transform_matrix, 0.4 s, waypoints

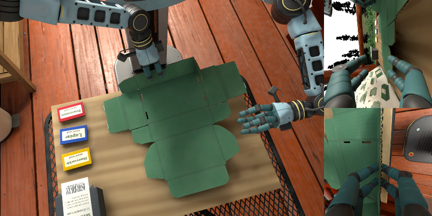R 341 -47 827, 31 18 -93, -95 4 -31, 0, tips 19 -4 130, 19 9 130, -19 8 130, -19 -4 130. L 583 172 857, -5 -97 -22, 2 22 -98, 43, tips 18 28 131, 19 -31 132, -19 -30 131, -19 30 132. Base. Camera 773 -134 1560, -39 10 -92, 24 97 0
right matrix: 0.020 -0.951 0.308 0.341 -0.983 0.037 0.178 -0.047 -0.180 -0.307 -0.935 0.827; gripper: 0.000; thumb: 0.019 -0.004 0.130; index: 0.019 0.009 0.130; middle: -0.019 0.008 0.130; ring: -0.019 -0.004 0.130
left matrix: -0.998 0.023 -0.055 0.583 0.059 0.217 -0.974 0.172 -0.011 -0.976 -0.218 0.857; gripper: 0.043; thumb: 0.018 0.028 0.131; index: 0.019 -0.031 0.132; middle: -0.019 -0.030 0.131; ring: -0.019 0.030 0.132
base: 0.000 0.000 0.000

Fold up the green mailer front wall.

right matrix: 0.020 -0.951 0.308 0.340 -0.980 0.043 0.195 -0.049 -0.199 -0.306 -0.931 0.831; thumb: 0.019 0.020 0.115; index: 0.019 -0.029 0.099; middle: -0.019 -0.030 0.099; ring: -0.019 0.031 0.102
left matrix: -1.000 0.003 0.021 0.593 -0.020 0.242 -0.970 0.175 -0.008 -0.970 -0.242 0.821; gripper: 0.040; thumb: 0.018 0.027 0.131; index: 0.019 -0.028 0.131; middle: -0.019 -0.028 0.131; ring: -0.019 0.028 0.132
